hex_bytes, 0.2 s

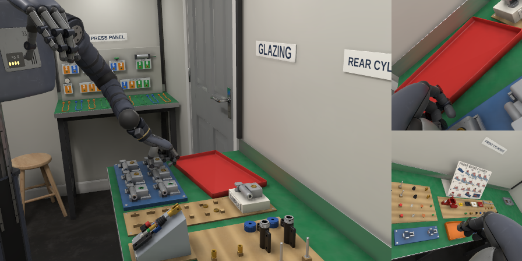R -280 55 759, 0 100 0, 90 0 -44, 96, tips 15 -12 123, 21 106 124, 4 106 125, -13 107 122, -28 104 102. L -133 517 1332, 3 100 0, -96 3 -27, 17, tips 17 -25 107, 17 -69 108, 6 -44 74, -10 -40 66, -22 -40 59. Base. Camera 566, -1 27 96, 100 3 0

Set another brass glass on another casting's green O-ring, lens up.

80080080080080080000080080080080080080080080080080080080080080080097E77E789800800800D1880080080080080080080080080080080080080880780E800800800
